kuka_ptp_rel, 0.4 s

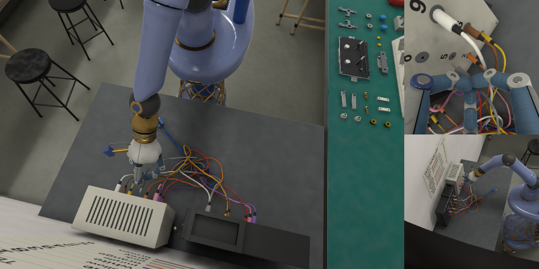R joints -13 35 -19 115 105 11 79, 618 -20 131, 56 0 -83, -83 0 -56, 0, tips 0 -7 130, 8 2 134, -8 2 134. Torso joints 574. Base. Camera 727 165 809, -39 -7 -92, -22 98 2

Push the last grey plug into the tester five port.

PTP_REL {A1 -2.03, A2 4.05, A3 -2.80, A4 -1.27, A5 6.70, A6 2.77, A7 -4.87}
GRIP(0.0)
SET_thumb({thumb_x 0.0, thumb_y -3.0, thumb_z 2.8})
SET_index({index_x 3.8, index_y 1.9, index_z 5.0})
SET_middle({middle_x -4.3, middle_y 2.4, middle_z 5.0})
